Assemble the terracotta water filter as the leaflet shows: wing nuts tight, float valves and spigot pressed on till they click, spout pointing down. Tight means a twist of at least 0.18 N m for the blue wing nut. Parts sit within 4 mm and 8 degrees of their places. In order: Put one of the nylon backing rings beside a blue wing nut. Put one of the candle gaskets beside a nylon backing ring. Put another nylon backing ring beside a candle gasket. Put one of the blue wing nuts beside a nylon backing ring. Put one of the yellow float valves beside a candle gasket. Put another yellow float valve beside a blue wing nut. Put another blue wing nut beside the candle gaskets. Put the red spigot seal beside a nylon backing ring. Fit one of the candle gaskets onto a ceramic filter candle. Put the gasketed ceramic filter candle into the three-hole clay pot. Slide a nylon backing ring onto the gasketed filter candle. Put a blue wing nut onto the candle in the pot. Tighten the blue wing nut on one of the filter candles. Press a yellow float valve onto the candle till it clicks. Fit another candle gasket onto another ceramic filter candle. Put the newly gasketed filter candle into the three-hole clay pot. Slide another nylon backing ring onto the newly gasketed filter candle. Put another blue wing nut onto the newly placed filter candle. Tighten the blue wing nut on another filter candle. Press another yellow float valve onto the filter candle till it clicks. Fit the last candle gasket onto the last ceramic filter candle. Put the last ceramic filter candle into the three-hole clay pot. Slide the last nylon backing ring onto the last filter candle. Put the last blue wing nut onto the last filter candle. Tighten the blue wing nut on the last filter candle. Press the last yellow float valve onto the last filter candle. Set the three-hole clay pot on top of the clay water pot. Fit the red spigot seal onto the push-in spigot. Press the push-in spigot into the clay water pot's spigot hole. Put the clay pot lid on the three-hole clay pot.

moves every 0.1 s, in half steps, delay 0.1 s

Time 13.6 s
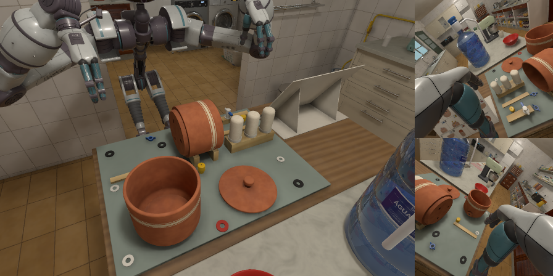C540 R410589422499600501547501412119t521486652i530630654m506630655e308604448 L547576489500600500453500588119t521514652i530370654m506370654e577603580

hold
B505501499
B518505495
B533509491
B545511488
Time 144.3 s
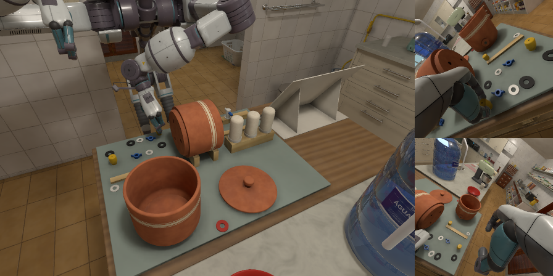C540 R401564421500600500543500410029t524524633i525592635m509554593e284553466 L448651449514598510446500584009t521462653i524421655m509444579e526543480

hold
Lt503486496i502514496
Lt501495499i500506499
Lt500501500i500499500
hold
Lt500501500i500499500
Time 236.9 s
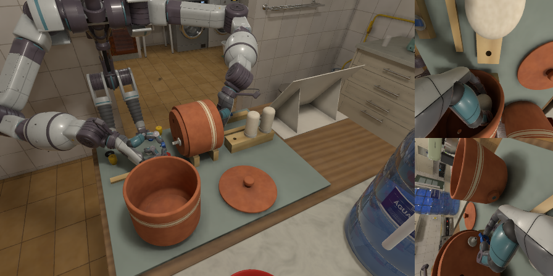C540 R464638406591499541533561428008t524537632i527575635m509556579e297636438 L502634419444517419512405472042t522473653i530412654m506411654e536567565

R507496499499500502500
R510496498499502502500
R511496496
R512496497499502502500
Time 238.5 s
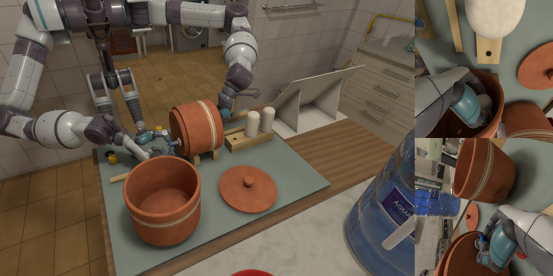C540 R471636405592501539530561427008t524537632i527575635m509556579e305637437 L502634419444517419512405472042t522473653i530412654m506411654e536567565

R508500506
R511500505
R511498505
R509500504
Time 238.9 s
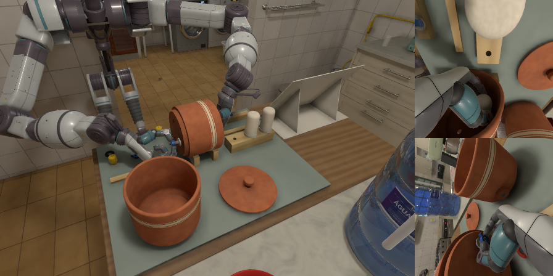C540 R473636406592501539530561427008t524537632i527575635m509556579e306638438 L502634419444517419512405472042t522473653i530412654m506411654e536567565

R509500504
R509500504
R511498505t501505499i501493497
R511498505
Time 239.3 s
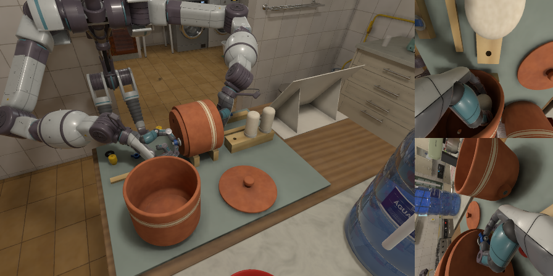C540 R475636407592501539530561427008t524537632i527575635m509556579e308639438 L502634419444517419512405472042t522473653i530412654m506411654e536567565

R511500505
R507500503
hold
hold
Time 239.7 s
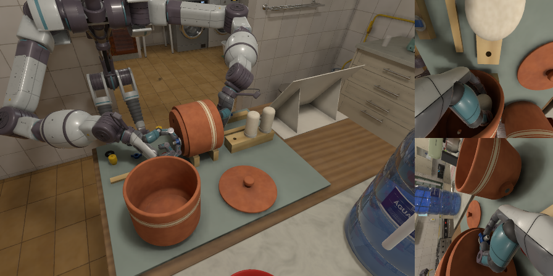C540 R477636407592501539530561427008t524537633i527575635m509556579e310639438 L502634419444517419512405472042t522473653i530412654m506411654e536567565

R500500500 L500500500
hold
hold
hold
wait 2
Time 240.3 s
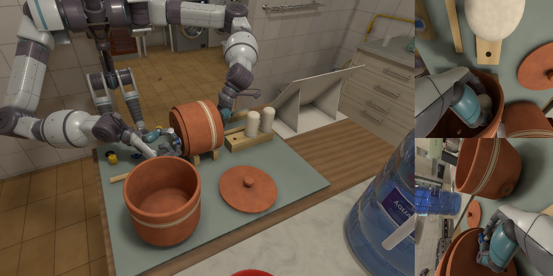C540 R477636407592501539530561427008t524537633i527575635m509556579e310639438 L502634419444517419512405472042t522473653i530412654m506411654e536567565

Rt501504499i501496498
Rt500501500i500499500
R499500502t500499500i500501500 Lt501471492i500520495
hold
Rt500499500
Rt500498500i500501500
Rt500496500i499503499
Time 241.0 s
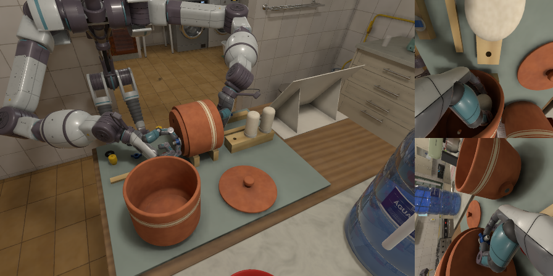C540 R477636408592501539530561427010t524536633i527576635m509556579e310639438 L502634419444517419512405472042t521473653i530412654m506410654e536567565

Rt500492500i499510500m500499505
Rt500491501i498512500m500500507
Rt500491501i499512500m500500507
Rt500496500i499507500m500500507
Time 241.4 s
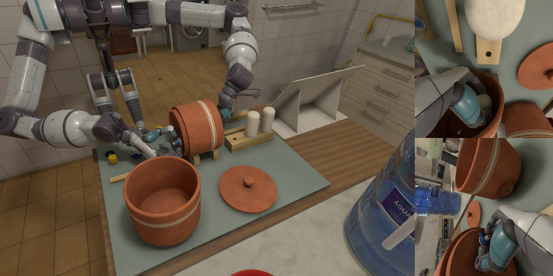C540 R477636408592501539530561427024t524527633i525587635m509555584e310639438 L502634419444517419512405472042t521473653i530412654m506410654e536567565

Rt500499500m500499506
Rm500499505
Rm500500503
R498500499
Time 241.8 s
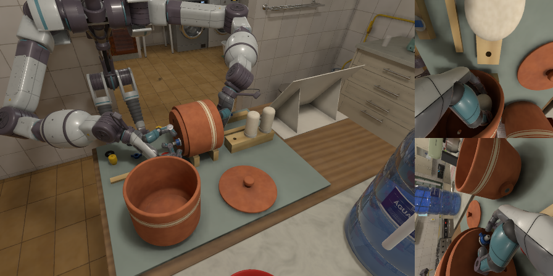C540 R477636408592501539530561427028t524524633i525592635m509554591e310639438 L502634419444517419512405472042t521473653i530412654m506410654e536567565

R493500497 Lt503471493i499519495
R486500493t500498502i500502502m500500501
R478500490t496495508i498505508
R477500489t498497505i499502502
